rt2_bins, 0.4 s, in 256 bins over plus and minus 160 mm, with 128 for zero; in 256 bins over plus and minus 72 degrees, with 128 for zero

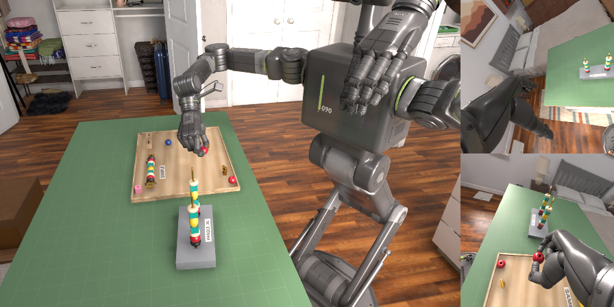R 381 -250 121, -20 23 -95, 77 64 0, 11, tips 17 28 106, 18 63 108, 6 44 64, -10 43 57, -22 41 52. L 362 217 439, 0 0 -100, -100 0 0, 96, tips 15 12 123, 21 -106 124, 4 -106 125, -13 -107 122, -28 -104 102. Base. Camera 887 484 643, -55 -66 -51, -77 64 0

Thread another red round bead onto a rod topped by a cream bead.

0 184 161 160 129 128 109 235 128 128 128 128 128 128 128 128 128 128 128 128 128 128 128 128 128 128 128 128 128 0 128 128 128 128 128 128 128 128 128 128 128 128 128 128 128 128 128 128
